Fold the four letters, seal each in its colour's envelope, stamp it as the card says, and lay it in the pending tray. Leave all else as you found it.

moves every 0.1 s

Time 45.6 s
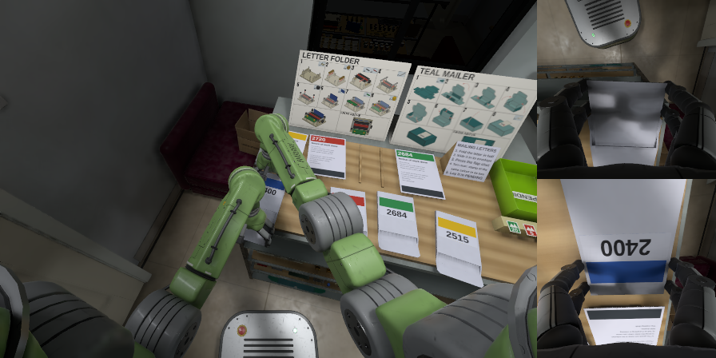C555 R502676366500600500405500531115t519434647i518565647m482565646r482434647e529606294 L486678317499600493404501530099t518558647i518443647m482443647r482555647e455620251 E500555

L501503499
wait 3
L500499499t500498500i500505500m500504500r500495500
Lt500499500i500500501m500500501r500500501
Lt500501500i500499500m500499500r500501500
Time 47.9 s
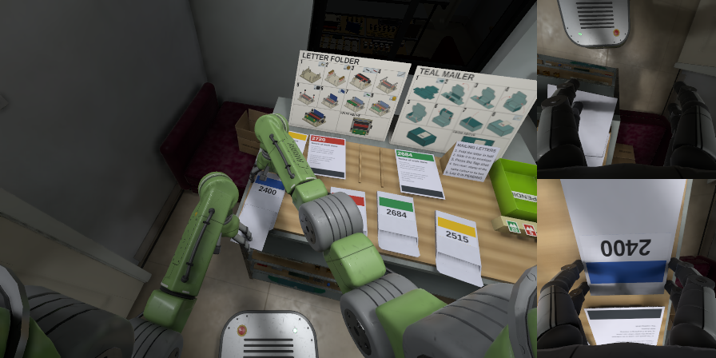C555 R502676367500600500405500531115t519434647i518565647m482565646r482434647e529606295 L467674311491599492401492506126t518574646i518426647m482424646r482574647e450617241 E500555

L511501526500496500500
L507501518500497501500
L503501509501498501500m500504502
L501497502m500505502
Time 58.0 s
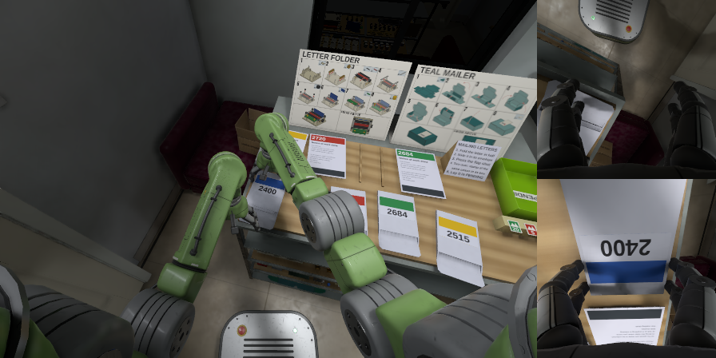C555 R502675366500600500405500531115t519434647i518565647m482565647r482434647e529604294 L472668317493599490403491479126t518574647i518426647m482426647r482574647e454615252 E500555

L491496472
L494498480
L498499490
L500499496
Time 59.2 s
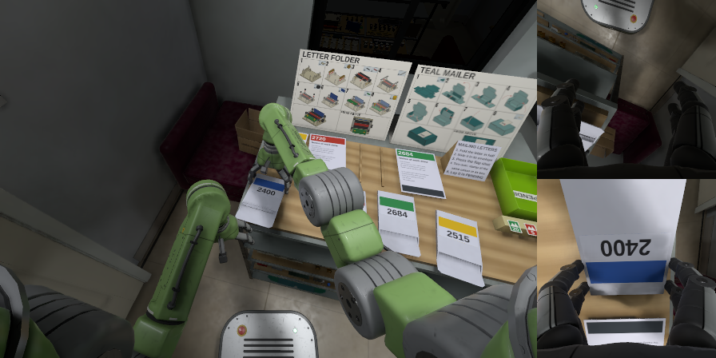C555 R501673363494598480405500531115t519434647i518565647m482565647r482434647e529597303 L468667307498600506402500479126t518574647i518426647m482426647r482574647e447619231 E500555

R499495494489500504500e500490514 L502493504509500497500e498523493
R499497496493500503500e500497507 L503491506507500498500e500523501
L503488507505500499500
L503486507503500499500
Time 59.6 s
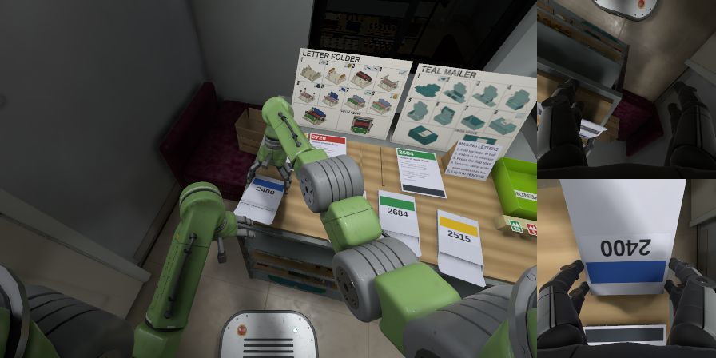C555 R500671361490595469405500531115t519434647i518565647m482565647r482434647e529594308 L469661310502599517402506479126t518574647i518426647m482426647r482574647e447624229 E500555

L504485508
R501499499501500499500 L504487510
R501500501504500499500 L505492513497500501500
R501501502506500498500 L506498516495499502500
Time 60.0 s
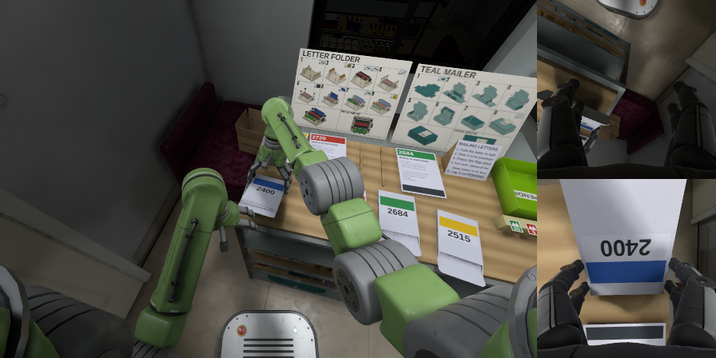C555 R500671361491595471405500531115t519434647i518565647m482565647r482434647e529594307 L471658314502599516402505479126t518574647i518426647m482426647r482574647e448622235 E500555

R502502502508500497500 L507504517493500503500
R503502504511500497500 L506509517491500503500
R502503505512500496500 L506513517490500503500
R502503505512500496500 L506515517490500503500
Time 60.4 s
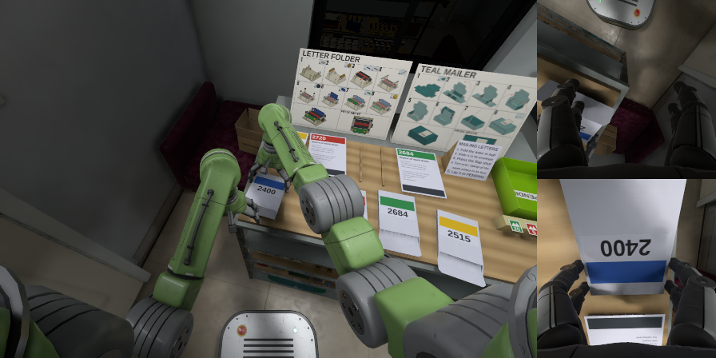C555 R501672364496599487405500531115t519434647i518565647m482565647r482434647e529599300 L473662322497600501402498478126t518574647i518426647m482426647r482574647e452619248 E500555

R502503505511500496500 L506515515490500503500
R502504504510500497500 L505514513491500503500
R501503502507500498500 L504511511495500502500
R501502500504500499500 L504509509498500501500
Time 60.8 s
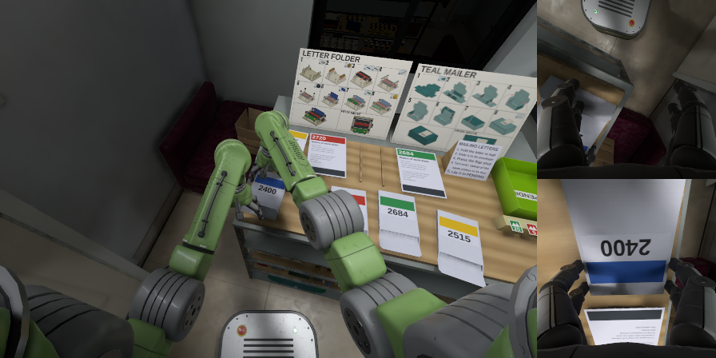C555 R502674366500600499405500531115t519434647i518565647m482565647r482434647e529605294 L475667328494599490403492479126t518574647i518426647m482426647r482574647e456617260 E500555

R501501499 L503508506499500501500
L502508504
L501506502m500499499
L500504500
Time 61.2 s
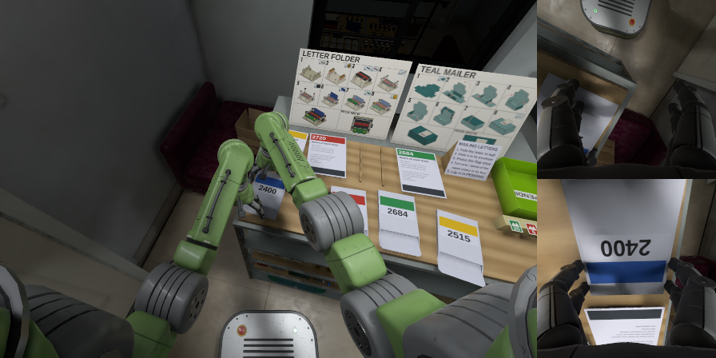C555 R502674367500600500405500531115t519434647i518565647m482565647r482434647e529605294 L476670330494599490402492480126t518574647i518426647m482426647r482574647e457618264 E500555

L500504500m500499500
L500502500
L500498497
L499493493
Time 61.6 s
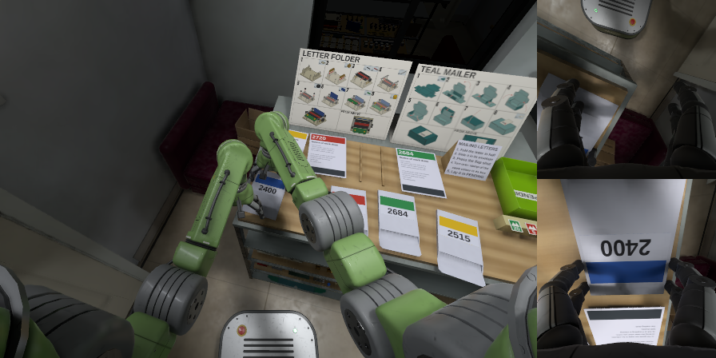C555 R502674367500600500405500531115t519434647i518565647m482565647r482434647e529605294 L475669329494599490402492480126t518574647i518426647m482426647r482574647e457618263 E500555

L497487488
L496485484
L497489488
hold
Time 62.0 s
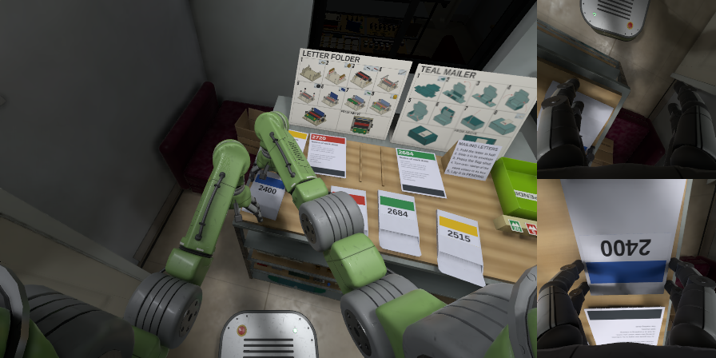C555 R502674366500600500405500531115t519434647i518565647m482565647r482434647e529605294 L474665325493599490403491479126t518574647i518426647m482425647r482574647e456615259 E500555

Lm500501500
hold
L500500500500500499500
L497498505499501497500
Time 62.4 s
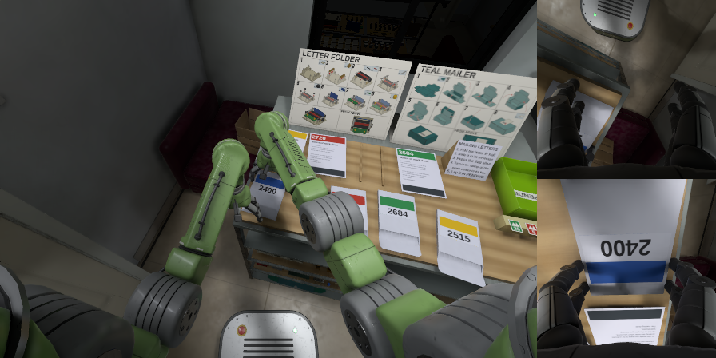C555 R502674366500600500405500531115t519434647i518565647m482565647r482434647e529605294 L474665325494599489403492479126t518574647i518426647m482427647r482574647e456615259 E500555

R501500499 L494495512498503493500
R501494499501500503500 L490491523497506488500
R501487499502500506500 L487488533497508483500
R501477499503500511500 L485485539497509478500
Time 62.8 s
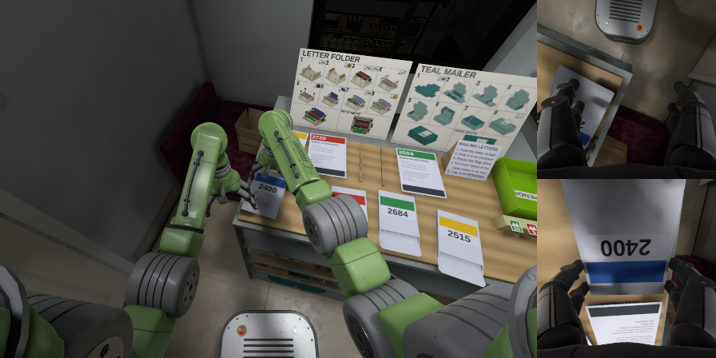C555 R502671366494600502405494531115t519434647i518565647m482565647r482434647e530605292 L470661336512598484401510488126t518574647i518426647m482426647r482574647e454612267 E500555

R502471499504499515500 L486484538497509475500
R502473499505498520500 L495484526500505473500
R503478499504496524500 L505486513503501473500
R503483498504495526500 L512489503504498473500
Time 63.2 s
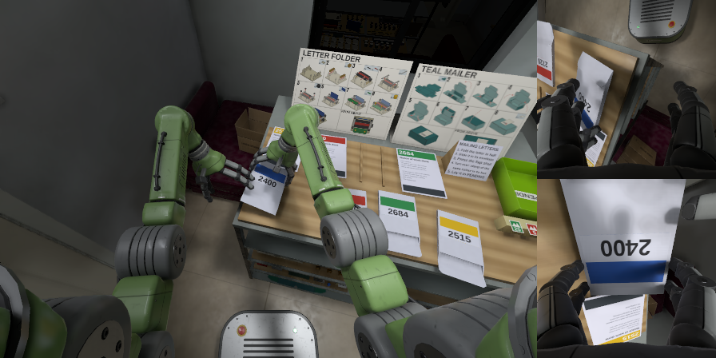C555 R502661366470595507409469527115t519434647i518565647m482565647r482434647e539606286 L469656345543589482410542494126t518574647i518426647m482426647r482574647e448608279 E500555

R503485498504495526500 L514489499504497472500
R503487499504495526500 L515490499504496472500
R502488500504495526500 L515491500504496472500
R502489500504495527500 L515491500504497472500
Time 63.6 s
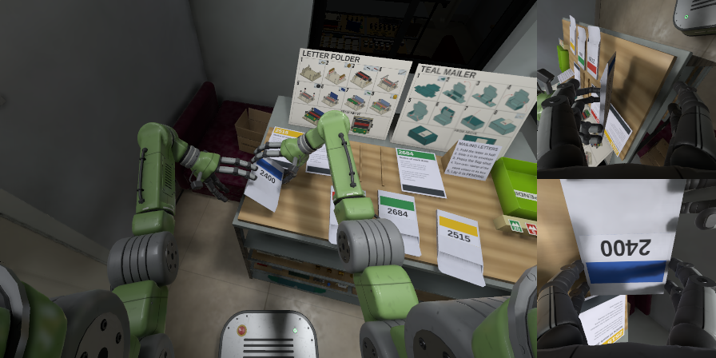C555 R502655367433574509428433517115t519434647i518565647m482565647r482434647e546610284 L477650346578562490437578494126t518574647i518426647m482426647r482574647e443611277 E500555

R502489500503495527500 L515491499504497472500
R501488500504495527500 L515491499504497472500
R501488499504495526500 L516491499504497472500
R501488499504495526500 L516491499503497472500
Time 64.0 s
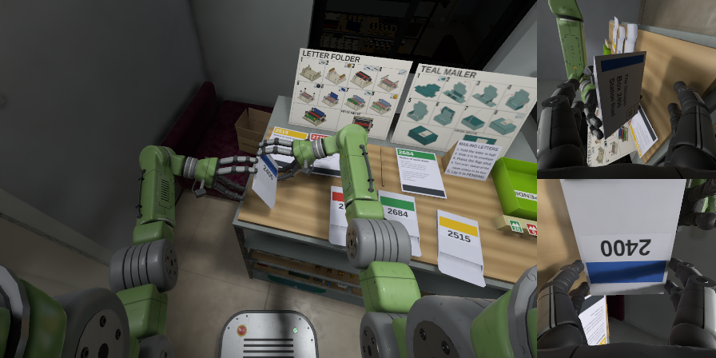C555 R501649367410544506457410508115t519434647i518565647m482565647r482434647e552613285 L484646346596527496473596497126t518574647i518426647m482426647r482574647e442616275 E500555

R501488500504495526500 L515492500503497474500
R500489500504496526500 L511494500503497479500
R500489500504496525500 L508496500502498486500
R500491499503497520500e504509515 L504498498501499493500e501502502
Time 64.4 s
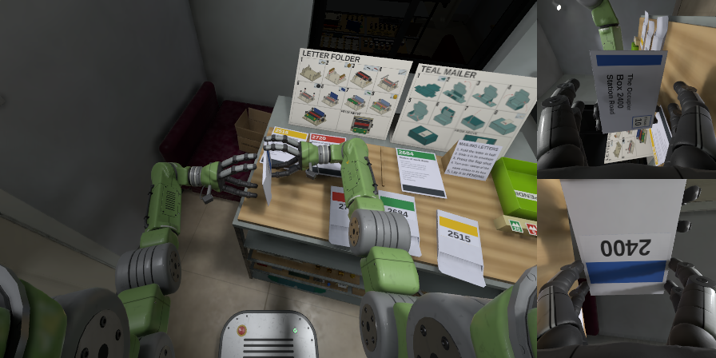C555 R501644367401513502487401502115t519434647i518565647m482565647r482434647e555615291 L488643347600502500498600500126t518574647i518426647m482426647r482574647e442621274 E500555

R500493499502498514500 Le500498502
R500496498501499507500 L500499498500500499500
hold
L500499499500500500500
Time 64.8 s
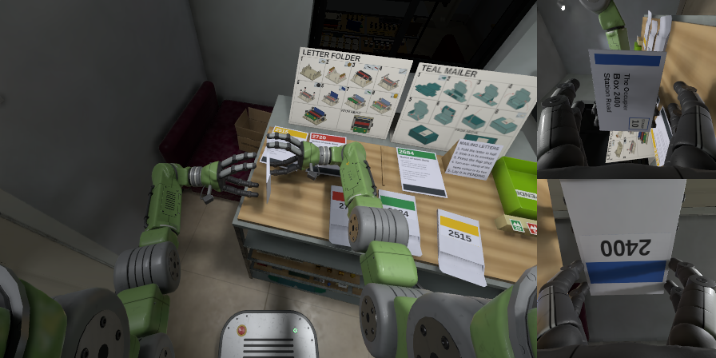C555 R501641367400500501500400500115t519434647i518565647m482565647r482434647e555616293 L488642347600499500501600500126t518574647i518426647m482426647r482574647e442619274 E500555

hold
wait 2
R500499499
hold
R499499498t500510502i500487503m500484503 L500499498
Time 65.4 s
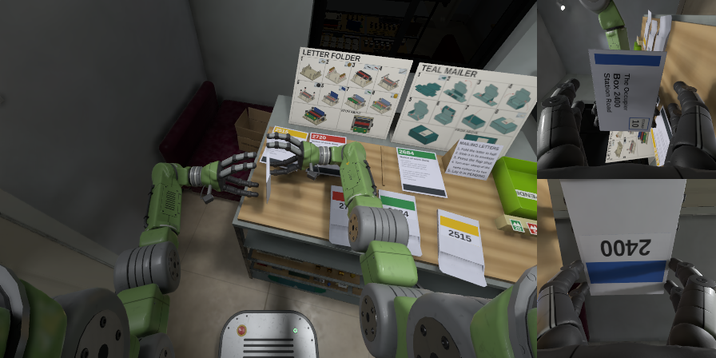C555 R501641367400500501500400500115t519434647i518565647m482565647r482434647e555616294 L488642347600500500500600500126t518574647i518426647m482426647r482574647e442619274 E500555

hold
hold
hold
L507499498t500498501i500502501m500502501r500497501
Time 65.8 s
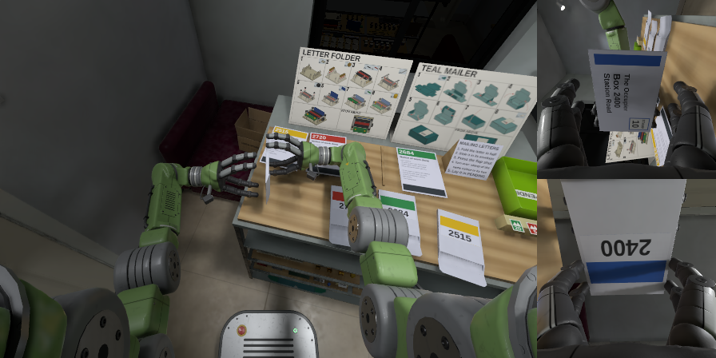C555 R501641367400500501500400500115t519434647i518566647m482566647r482435647e555616293 L488641347600500500500600500126t518574647i518426647m482426647r482574647e442619274 E500555

L514499498501500500500t500494502i500508503m500508503r500491503
L518499498t500499500i500501500m500501500r500498500
L518498498t500497501i500506502m500505502r500495502
L516499498t500495501i500509502m500509502r500492502
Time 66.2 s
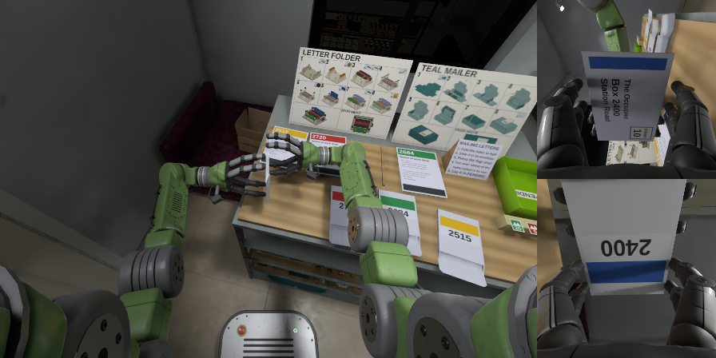C555 R501641367400500501500400500115t519434647i518566647m482566647r482435647e555616293 L494641346600500500500600501125t518571648i518430648m482430648r482569648e445620273 E500555

L511499499t500500499i500499499m500499499r500501499
L506499499t500498500i500502500m500502500r500497500
Lt500497501i500505501m500505501r500493502
Lt500498501i500503501m500503501r500495501
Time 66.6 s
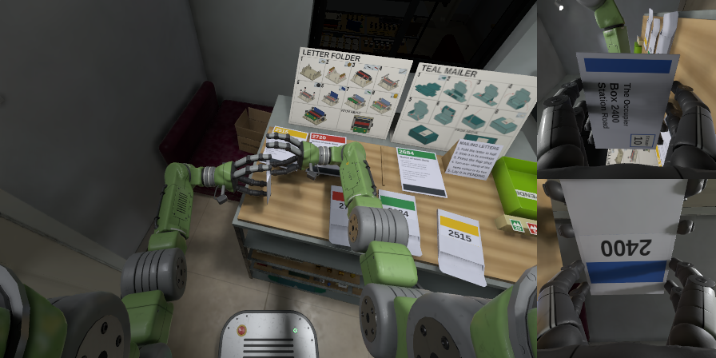C555 R501641367400500501500400500115t519434647i518566647m482566647r482435647e555616293 L498641346600500500500600501119t518569648i518433649m482433649r482568648e446621272 E500555

Lt500498500i500502500m500502500
Lt500497500i500503500m500503500r500495501
Lt500492501i500511502m500511502r500488502
Lt500487502i500520503m500520503r500479503
Lt500487502i500521503m500520503r500478503
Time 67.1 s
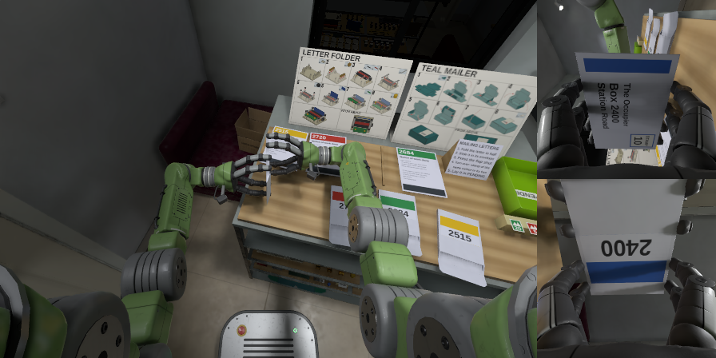C555 R501641367400500501500400500115t519435647i518566647m482566647r482435647e555616293 L498641346600500500500600501115t518566647i518435648m482435648r482566648e446621272 E500555

Lm500520503
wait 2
Rt500505501i500493501m500492502r500508502
R501499499t500499500i500500501m500500501r500500501
Ri500501500m500501500r500499500
R502499499t500498500i500501500m500501500r500498500
R504499498t500498500i500502500m500502500r500498500
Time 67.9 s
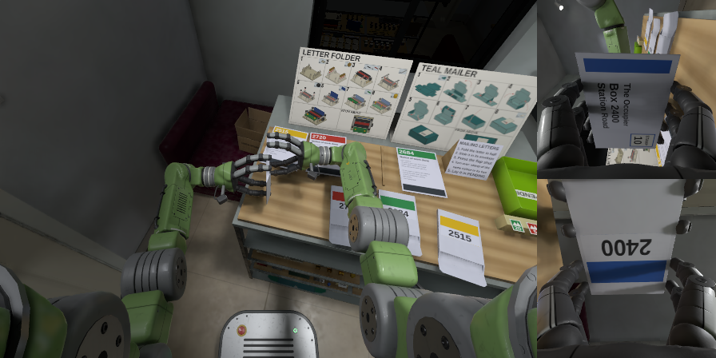C555 R501641367400500501500400500119t519433647i518568647m482568647r482433647e555616293 L498641346600500500500600501115t518566647i518435648m482435648r482566648e446621272 E500555

R508499498t500497500i500502500m500502500r500497500
R514499499t500496500i500504500m500504500r500496500
R518499499
R513499499t500498500r500498500
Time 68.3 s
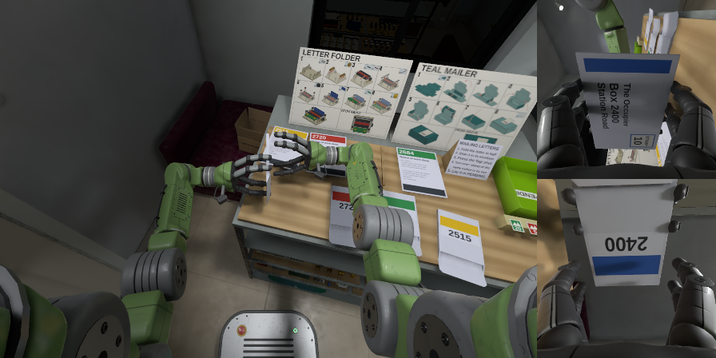C555 R508641367400500501500400500126t519428647i518572647m482572646r482428647e558616294 L498641346600500500500600501115t518566648i518435648m482435648r482566648e446621272 E500555

R505499498500499500500
hold
hold
R503500498503499498500t500503500i500497500m500497500r500502500 L499501499503502502500
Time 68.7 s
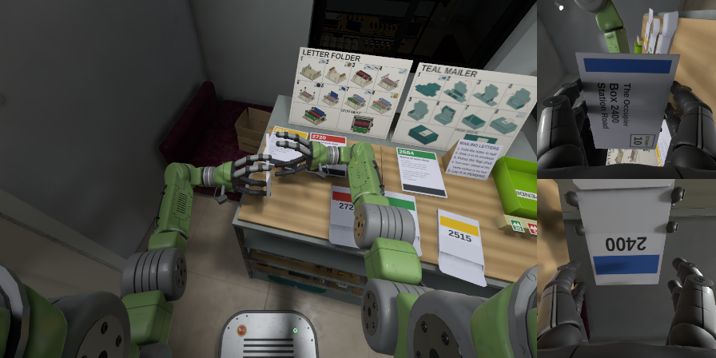C555 R508641367400500500500400500126t519428647i518572647m482572646r482428647e558615294 L498641346600500500500600501115t518566648i518435648m482435648r482566648e446621272 E500555

R508500496506498495500t500508500i500492500m500491500r500508500 L499503499505505505500
R514500493509496490500t500511500i500488500m500488500r500511500 L498506498509509510500
R519500491513494486500t500510500i500489500m500488500r500511500 L498508498512513513500
R523499489517492484500t500507500i500489500m500489500r500510500 L497510498514515516500
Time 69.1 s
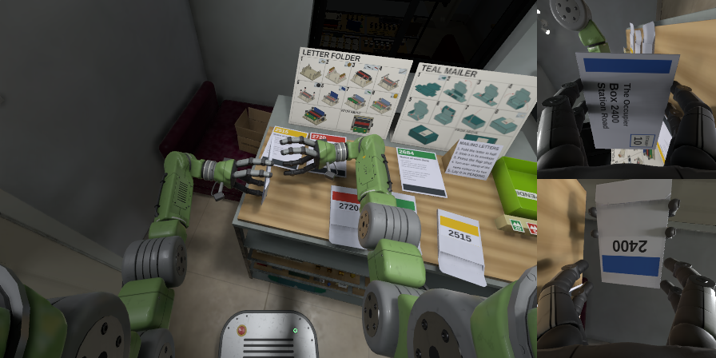C555 R514642364401516495485402484103t519440647i518559647m482559647r482440647e560614294 L497645345598515486487598516115t518566648i518435648m482435648r482566648e445619278 E500555

R526500488518491482500t500505500i500489500m500488500r500510500 L497511498515516517500
R527500487519491481500t500505500i500489500m500488500r500510500 L497511497516517517500
R527499487519490480500t500506500i500489500m500488500r500510500 L497510497516517517500
R526500486519490480500t500507500i500489500m500488500r500511500 L497510496516517518500
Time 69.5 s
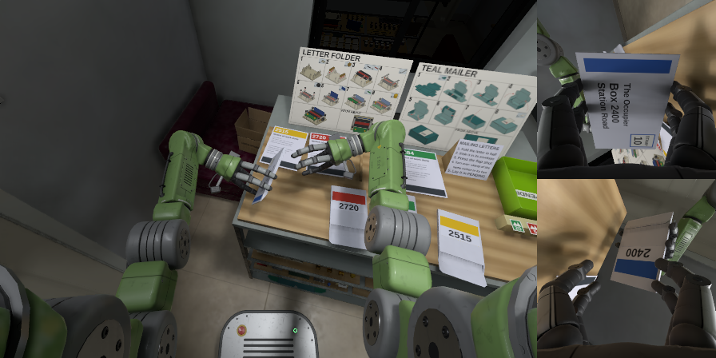C555 R526643359411544491464418456083t519447647i518546647m482545647r482452647e562612290 L495651344586543471471586542115t518566648i518435648m482435648r482566648e446614285 E500555

R526500486519490480500t500508500i500489500m500488500r500511500 L497511495516517518500
R524501486519491481500t500509500i500488500m500488500r500511500 L496511493516517518500
R520502486519490481500t500509500i500488500m500488500r500512500 L495509491515517517500
R514503485519490481500t500509500i500488500m500488500r500512500 L494508488515517517500e511493492
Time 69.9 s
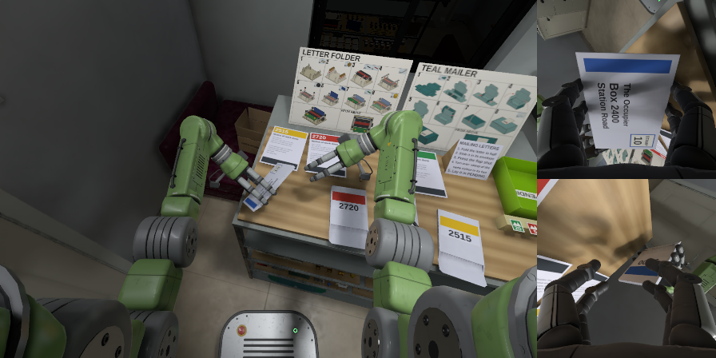C555 R536645354427569496452446431059t519458647i518533647m482531647r482465647e561613283 L493656341563569465466566567115t518566648i518435648m482435648r482566648e450612286 E500555

R507503486519491480500t500509500i500487500m500488500r500513500 L492507484516517517500e511492485
R500505486519491481500t500512500i500488500m500495500r500513500e492509488 L490506480516517517500e510495478
R495507485519490481500t500513500i500494500m500495500r500506500e492507489 L489506478516517517500e509499473
R491507485520491481500t500513499i500496499m500496499r500506499e491506485 L489505477516517517500e508501470
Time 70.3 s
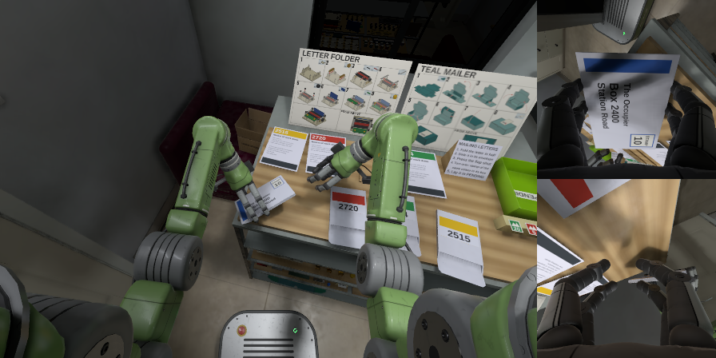C555 R537649349449585508453480414033t519472647i518521647m482522647r482478647e556619273 L488660334536589472472539587115t518566648i518435648m482435648r482566648e454612277 E500555

R488508484520492481500t500502499i500496499r500504499e490507481 L489506477515517517500e506506468
R487508484520492481500t500504498i500491497m500491497r500510497 L489506476515516517500
R488509484521492480500t500505500i500499500m500499500r500501500 L490506476515516517500
R489509484520491481500t500504500i500498500m500498500r500502500 L490506478514516516500
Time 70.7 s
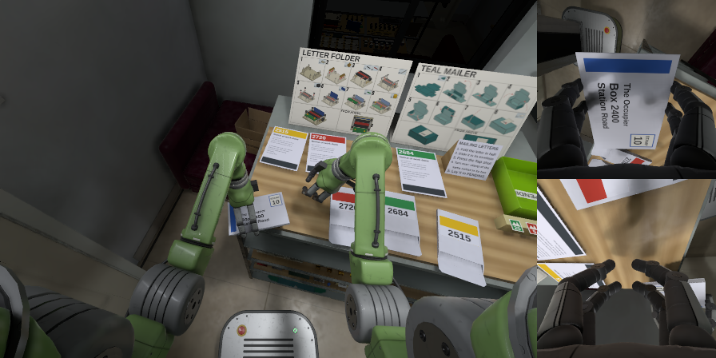C555 R533652344472591529464518409021t519479646i518516645m482516645r482483646e550627258 L483662325508599488487513598115t518566648i518435648m482435648r482566648e456616263 E500555

R489509486519491481500t500506499i500495498m500495499r500506498 L491506481512514515500
R489509486519491481500t500502500i500503501m500502501r500498501 L493505486509510511500
R489509486519491481500e501511476 L495503490506507507500e497504484
R490509486518492482500
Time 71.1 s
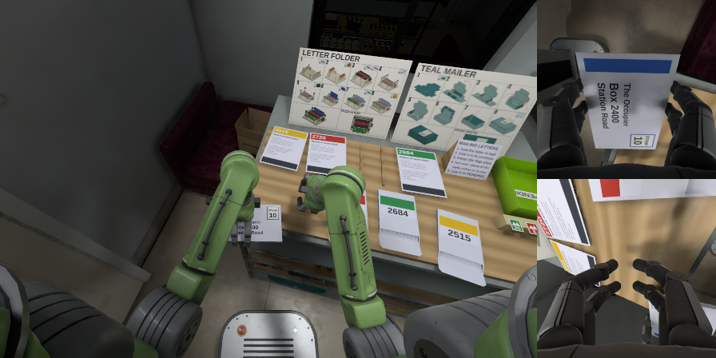C555 R528655339491586550485548414020t519481646i518518646m482517646r482482647e549635242 L480664321493600500500500600115t518566648i518435648m482435648r482566648e455621253 E500555

R492508487517493484500 L499500498501501501500
R495505490514494488500r500499500 L500499499
R496503494509496492500
R498502496505498495500
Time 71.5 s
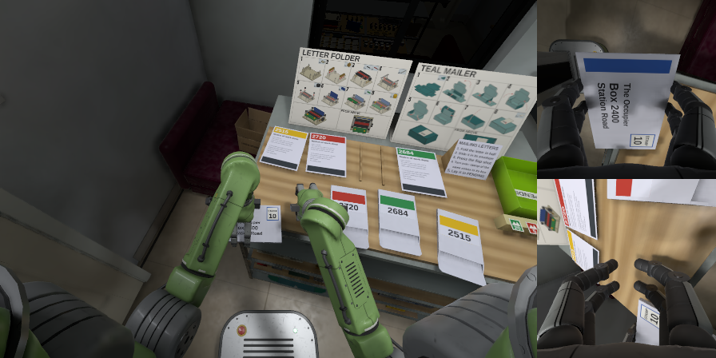C555 R526657336499577564500564423022t519481646i518519647m482519646r482481647e553639230 L480664321493600500500500600115t518566648i518435648m482435648r482566648e455621252 E500555

hold
R500500500500500500500
hold
hold
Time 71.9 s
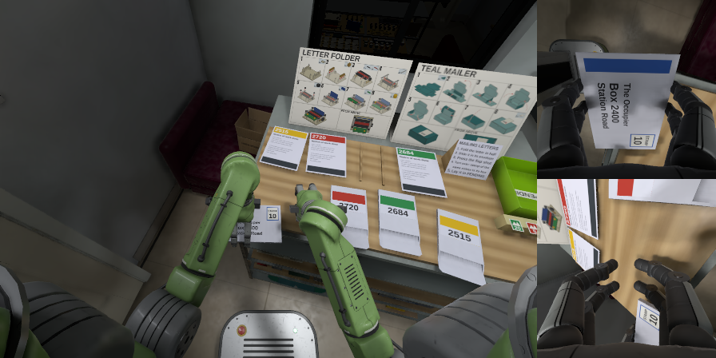C555 R526658336500576564501564424022t519481646i518519647m482519646r482481647e554639230 L480664321493600500500500600115t518566648i518435648m482435648r482566648e455621252 E500555

hold
B500497500
B500492498
B499486497
B499480496
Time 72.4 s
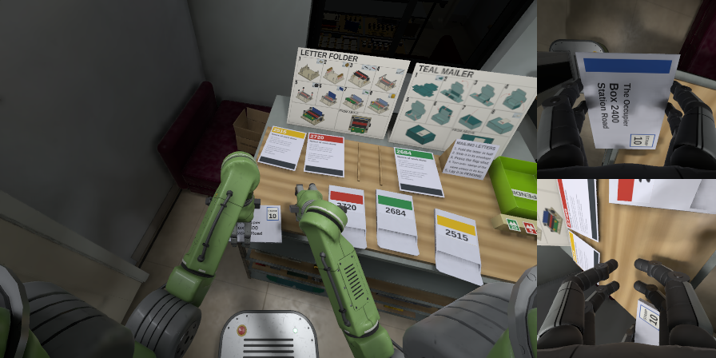C555 R527657336500577564501564423022t519481646i518519647m482519646r482481647e556639229 L480664321493600500500500600115t518566648i518435648m482435648r482566648e457621252 E500555

B499473495
B499467494
B498462492
B498458491
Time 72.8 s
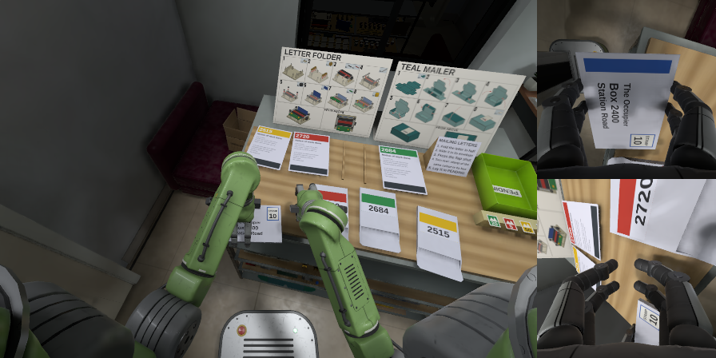C555 R527658336500577564501564423022t519481646i518519647m482519646r482481647e554639229 L480664321493600500500500600115t518566648i518435648m482435648r482566648e455621252 E500555

B497453490
B497448490
B497444489
B497441489
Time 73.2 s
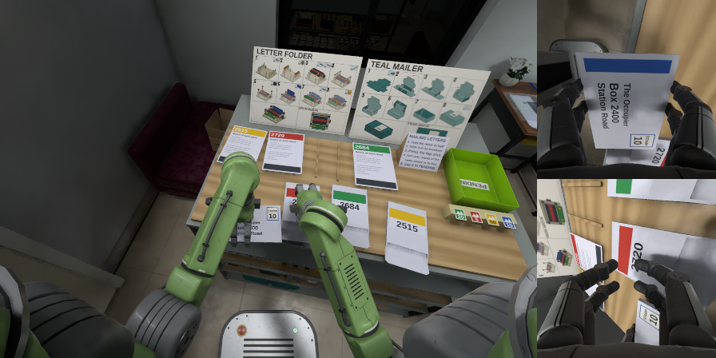C555 R527657336500577564501564423022t519481646i518519647m482519646r482481647e554639230 L480664321493600500500500600115t518566648i518435648m482435648r482566648e455621252 E500555

B497438488
B497435487
B497432486
B496431486
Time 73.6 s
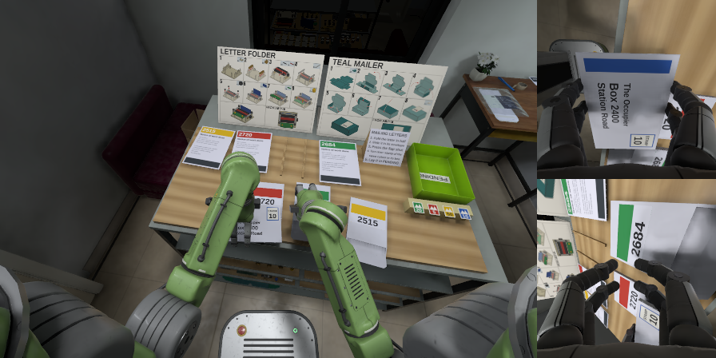C555 R526658336500577564501564423022t519481646i518519647m482519646r482481647e554639229 L480664321493600500500500600115t518566648i518435648m482435648r482566648e455621252 E500555

L501499499 B496430486
B496429486
B496429486
B496428486
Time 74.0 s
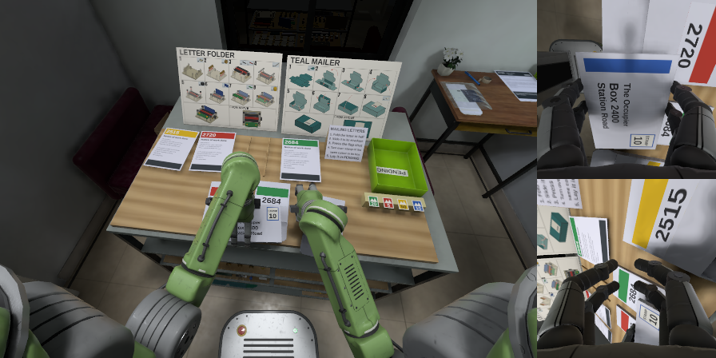C555 R526658336500577564501564423022t519481646i518519647m482519646r482481647e558639229 L480664321493600500500500600115t518566648i518435648m482435648r482566648e459621252 E500555

B496430486
B497431486
B497433486
B497436487
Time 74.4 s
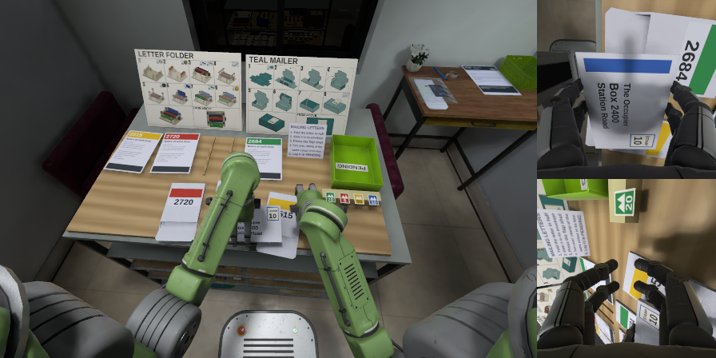C555 R526658336499577564500564423022t519481646i518519647m482519646r482481647e553639230 L480664321492600500500500600115t518566648i518435648m482435648r482566648e454621252 E500555

B496439488
B497443489
B497446490
B498450490
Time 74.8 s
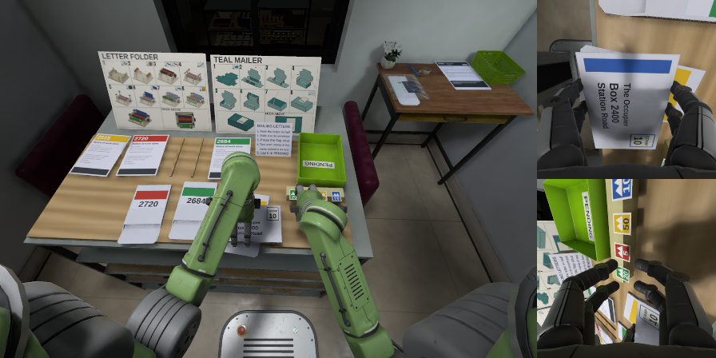C555 R526658336499577564500564423022t519481646i518519647m482519646r482481647e556639229 L479664321492600500500500600115t518566648i518435648m482435648r482566648e457621252 E500555

B498454491
B498460492
B498465493
B498471494
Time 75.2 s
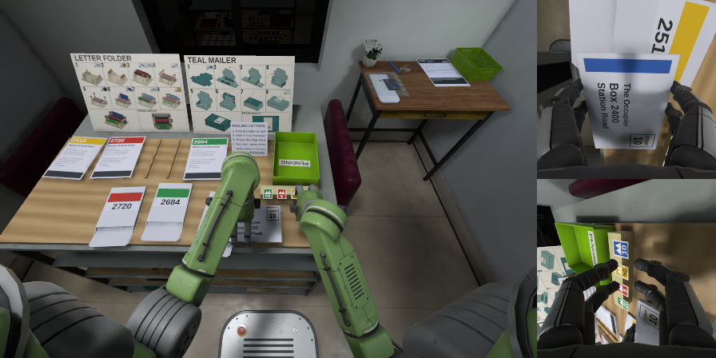C555 R526658336499577564500564423022t519481646i518519647m482519646r482481647e553639229 L479664321492600500500500600115t518566648i518435648m482435648r482566648e454621252 E500555

R498499498 B499477495
B499482496
B500488498
B500494499
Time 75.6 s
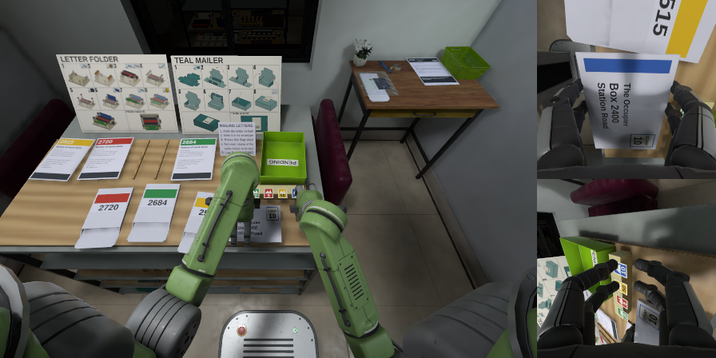C555 R526658336499577564500564423022t519481646i518519647m482519646r482481647e554639230 L479664321492600500500500600115t518566648i518435648m482435648r482566648e454621252 E500555

hold
hold
hold
hold
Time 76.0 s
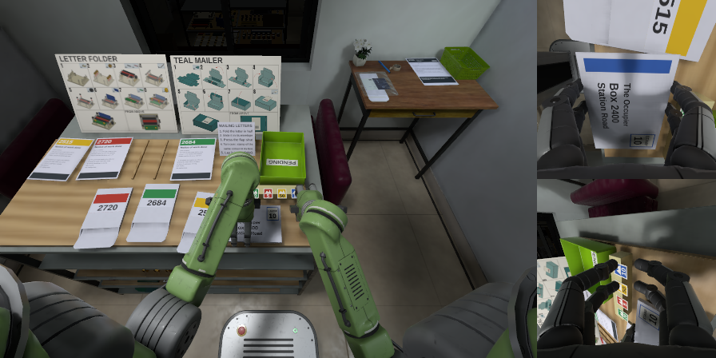C555 R526658336500577564501564423022t519481646i518519647m482519646r482481647e554639229 L480664321493600500500500600115t518566648i518435648m482435648r482566648e455621252 E500555

hold
hold
hold
hold
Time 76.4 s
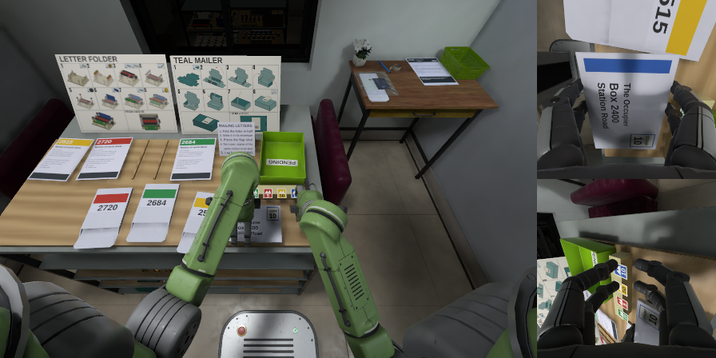C555 R526658336500577564501564423022t519481646i518519647m482519646r482481647e554639229 L480664321493600500500500600115t518566648i518435648m482435648r482566648e454621252 E500555

hold
hold
R500500499
R500503501502500500500
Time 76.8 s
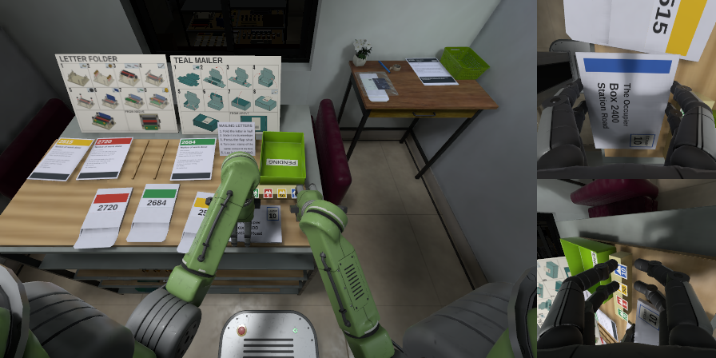C555 R526658336500577564501564423022t519481646i518519647m482519646r482481647e554639229 L480664321493600500500500600115t518566648i518435648m482435648r482566648e455621252 E500555

R500507503505500500500
R500511504508500500500
R500513506509501500500
R500511507508501500500
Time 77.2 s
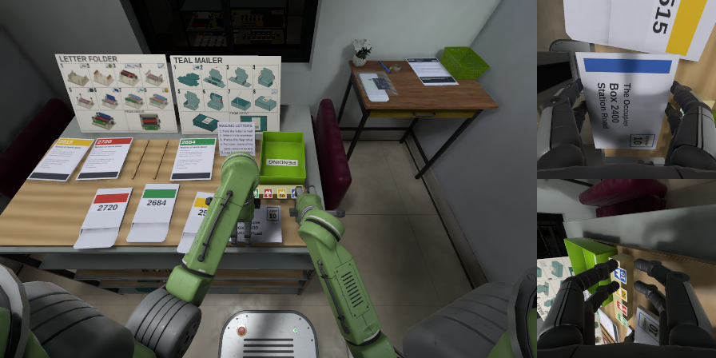C555 R526662338500570571500571430022t519481646i518519647m482519646r482481647e555640226 L480664321493600500500500600115t518566648i518435648m482435648r482566648e455621252 E500555

R500507508505500500500
R500504509
R500501509501500500500
R500500506
